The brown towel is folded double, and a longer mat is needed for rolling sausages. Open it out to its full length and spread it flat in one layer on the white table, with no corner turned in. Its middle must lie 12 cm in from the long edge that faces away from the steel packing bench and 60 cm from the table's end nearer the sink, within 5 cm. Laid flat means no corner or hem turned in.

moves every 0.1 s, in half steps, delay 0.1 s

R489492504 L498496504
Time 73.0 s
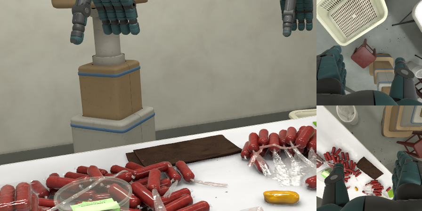C515 R463521517500600500545500589157t500404681i543593684m514593684r486593684l457593684e386422528 L617540643501600500455501411156t500597680i543407683m514407683r486407683l457407683e548492688

R490494502500496500500t500506500i500494500m500494500r500494500l500494500
R494498499500488500500t500511500i500489500m500489500r500489500l500489500
R496506496498478499500t500511500i500489500m500489500r500489500l500489500
R498512490499470497500t500510499i500489500m500489500r500489500l500489500 L496498503
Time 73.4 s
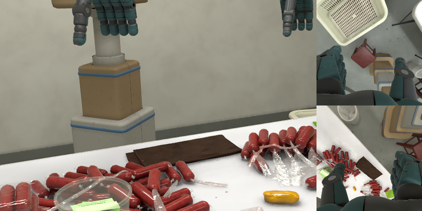C515 R463522516500600501539499592149t500411682i543585684m514585684r486585684l457585684e384428527 L617540643501600501455501411156t500597680i543407683m514407683r486407683l457407683e549491688

R503516486501462498500t500509499i500489500m500489500r500489500l500489500
R506522483500454500500t500510499i500489499m500489499r500489499l500489499
R510526480498448499500t500510499i500490499m500490499r500490499l500490499
R511528479498444499500t500510500i500489500m500489500r500489500l500489500
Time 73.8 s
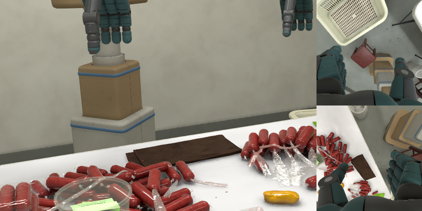C515 R465527512501600501508499600125t500421681i543572684m514572684r486572684l457572684e382448526 L617540643501600501455501411156t500597680i543407683m514407683r486407683l457407683e548492688

R512530477498442499500t500511500i500488500m500488500r500488500l500488500
R512530477499442497500t500511500i500488500m500488500r500488500l500488500
R513530475499442497500t500511500i500488500m500488500r500488500l500488500
R513530475496442498500t500511500i500488500m500488500r500488500l500488500
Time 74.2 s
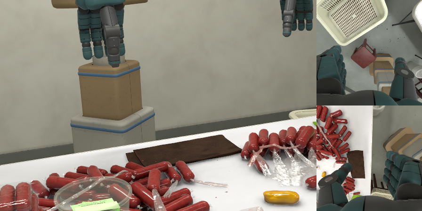C515 R468535506502600502464499593101t500432681i543559683m514559683r486559683l457559683e386467528 L617540643501600501455501411156t500597680i543407683m514407683r486407683l457407683e548492688

R513530478496442498500t500511500i500488500m500488500r500488500l500488500
R514530476496442498500t500511500i500488500m500488500r500488500l500488500
R514528476497442496500t500511500i500488500m500488500r500488500l500488500
R514528476497442496500t500511500i500488500m500488500r500488500l500488500
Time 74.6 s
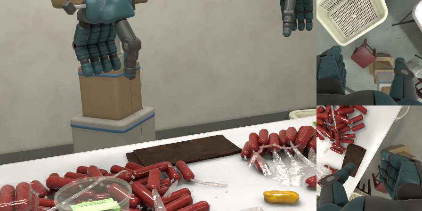C515 R472542500502600502427500568076t500443681i543545684m514545684r486545684l457545684e392479530 L617540643501600501455501411156t500597680i543407683m514407683r486407683l457407683e548492688

R513528475496442498500t500512500i500488500m500488500r500488500l500488500
R513530475496442498500t500512500i500489500m500489500r500489500l500489500
R514530476497442496500t500512500i500495500m500495500r500495500l500495500
R514528476497442496500t500512500i500496500m500496500r500496500l500496500
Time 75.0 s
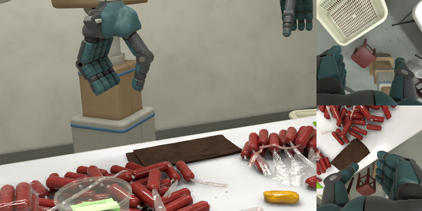C515 R476550494503600502404502529052t500455681i543532684m514532684r486532684l457532684e398487532 L617540643501600501455501411156t500597680i543407683m514407683r486407683l457407683e548492688

R513528478495444497500t500501500i500499500m500499500r500499500l500499500
R513526478495446497500t500506498i500495499m500495499r500495499l500495499
R512522481496452498500t500504500i500499500m500499500r500499500l500499500
R510518485496460498500t500506500
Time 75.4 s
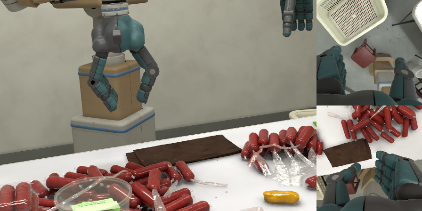C515 R480557488504600502401505486042t500461680i543529683m514529683r486529683l457529683e405492533 L617540643501600501455501411156t500597680i543407683m514407683r486407683l457407683e548492688

R505514489496470498500
R504508493497478496500t500504499i500499500m500499500r500499500l500499500
R502502496498486499500t500510497i500496499m500496499r500496499l500496499
R500498500t500502500i500501500m500501500r500501500l500501500
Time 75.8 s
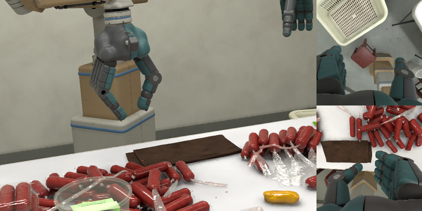C515 R481560486505600502406506465037t500466680i543528683m514528683r486528683l457528683e409495534 L617540643501600501455501411156t500597680i543407683m514407683r486407683l457407683e548492688

hold
hold
hold
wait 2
R496492504
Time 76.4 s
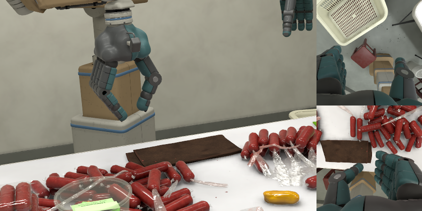C515 R481561485505600502407505464036t500468680i543529683m514529683r486529683l457529683e410495534 L617540643501600501455501411156t500597680i543407683m514407683r486407683l457407683e548492688

R496490504
R498492504
hold
hold
R503514504t500501500i500499500m500499500r500499500l500499500
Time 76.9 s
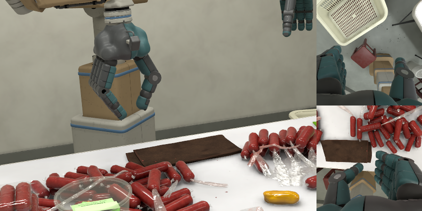C515 R481560486505600502407505464036t500468680i543529683m514529683r486529683l457529683e409495534 L617540643501600501455501411156t500597680i543407683m514407683r486407683l457407683e548492688

R509536504t500505500i500495500m500495500r500495500l500495500
R514556503
R517564502t500505500i500495500m500495500r500495500l500495500
R516564504t500503499i500499500m500499500r500499500l500499500
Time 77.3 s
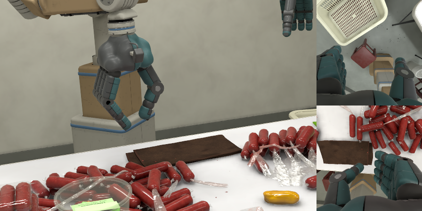C515 R483568486505600502407505464030t500470680i543526683m514526683r486526683l457526683e413499536 L617540643501600501455501411156t500597680i543407683m514407683r486407683l457407683e548492688

R516556504t500509497i500497499m500497499r500497499l500497499
R512544504t500502500i500499500m500499500r500499500l500499500
R507530504t500506498i500497499m500497499r500497499l500497499
R503512504t500509497i500496499m500496499r500496499l500496499
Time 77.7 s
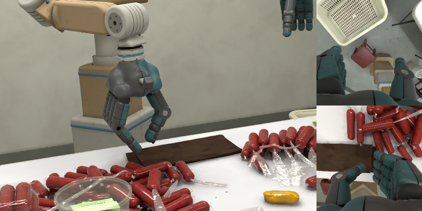C515 R487581486505600503407505464022t500476679i543523683m514523683r486523683l457523683e421504540 L617540643501600501455501411156t500597680i543407683m514407683r486407683l457407683e548492688

Rt500498501i500500501m500500501r500500501l500500501
hold
hold
Rt500499501i500498500m500498500r500498500l500498500
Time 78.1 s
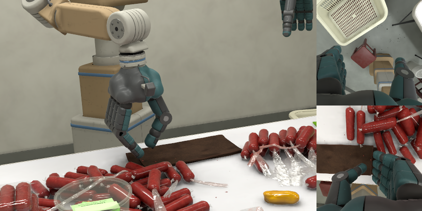C515 R488583486505600502407505464019t500478679i543522683m514522683r486522683l457522683e422504541 L617540643501600501455501411156t500597680i543407683m514407683r486407683l457407683e548492688

R497498505t500503501i500495500m500495500r500495500l500495500
R496500509i500495500m500495500r500495500l500495500
R495502511498498499500t500501501i500499500m500499500r500499500l500499500
R497504510t500505498i500497499m500497499r500497499l500497499
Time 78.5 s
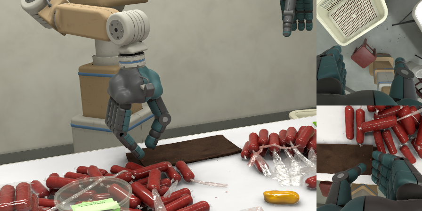C515 R487584486505600502407505464015t500477680i543519684m514519684r486519684l457519684e422505541 L617540643501600501455501411156t500597680i543407683m514407683r486407683l457407683e548492688

R496506507t500502500i500499500m500499500r500499500l500499500
R498506504t500504498i500498499m500498499r500498499l500498499
R498508504t500508497i500497499m500497499r500497499l500497499
R498506504t500510497i500496499m500496499r500496499l500496499
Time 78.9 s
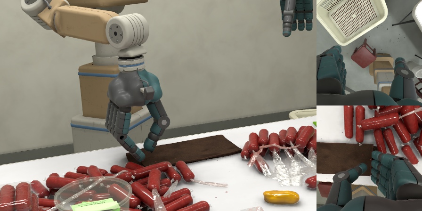C515 R487586487505600501407505463011t500480679i543517683m514517683r486517683l457517683e421506542 L617540643501600501455501411156t500597680i543407683m514407683r486407683l457407683e548492688

R498506504t500507497
R499506502500500500500t500496502i500502501m500502501r500502501l500502501
R499506502
R499504502
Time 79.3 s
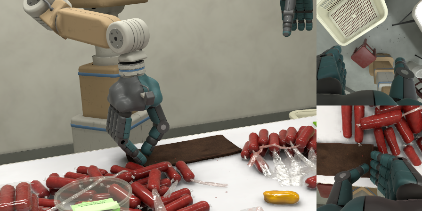C515 R487589487505600502407505463004t500485678i543515683m514515683r486515683l457515683e422506543 L617540643501600501455501411156t500597680i543407683m514407683r486407683l457407683e548492688

R498506504
R496506503
R498494504t500498501
hold
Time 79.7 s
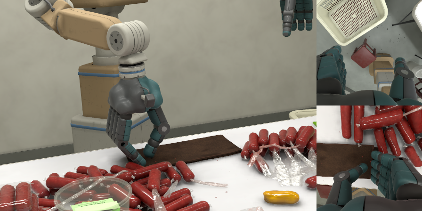C515 R487590487505600502407505463010t500481680i543516683m514516683r486516683l457516683e423507543 L617540643501600500455501411156t500597680i543407683m514407683r486407683l457407683e548492688

Rt500498501
hold
hold
hold
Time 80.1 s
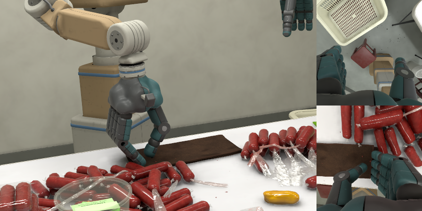C515 R487590487505600502407505463011t500480680i543517683m514517683r486517683l457517683e423507543 L617540643501600501455501411156t500597680i543407683m514407683r486407683l457407683e548492688

R496500503503500495500
R495504502503500490500
hold
hold
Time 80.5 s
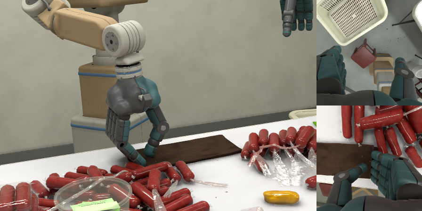C515 R487590487509600503407509463011t500480680i543516683m514516683r486516683l457516683e422506542 L617540643501600501455501411156t500597680i543407683m514407683r486407683l457407683e548492688

Ri500502501l500502501
hold
hold
R498502504498500504500m500502501r500502501
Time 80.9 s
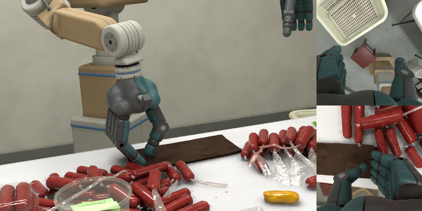C515 R487590487509600503407510463011t500480680i543516683m514516683r486516683l457516683e421506542 L617540643501600501455501411156t500597680i543407683m514407683r486407683l457407683e548492688

R500502504497500505500
R500502504498500504500
Ri500503501l500503501
hold
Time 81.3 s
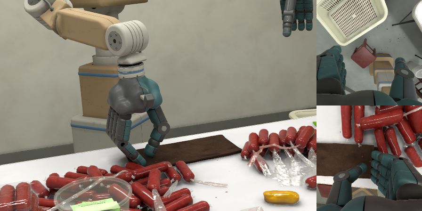C515 R487590487506600502407506463011t500480680i543517683m514517683r486517683l457517683e423506543 L617540643501600501455501411156t500597680i543407683m514407683r486407683l457407683e548492687

Rm500502501r500502501
R496502503
hold
R496502503499500502500
R498502504498500504500
R498500504497500505500
hold
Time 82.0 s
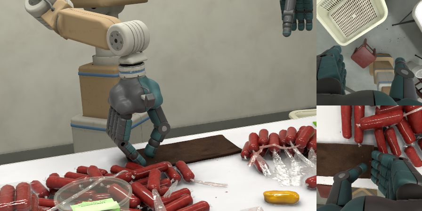C515 R487590487505600502407505463012t500480680i543517684m514517684r486517684l457517684e424507543 L617540643501600501455501411156t500597680i543407683m514407683r486407683l457407683e548492688

hold
hold
R496502504
R496502504501502498500t500499499m500501500r500501500
hold
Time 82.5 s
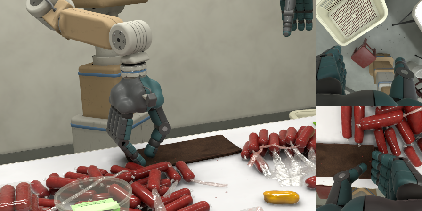C515 R487590487504600501407504463012t500480680i543518684m514518684r486518684l457518684e424507543 L617540643501600501455501411156t500597680i543407683m514407683r486407683l457407683e548492688

Rt500499500
Ri500501500l500501500
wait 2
R498504504
R498506504
hold
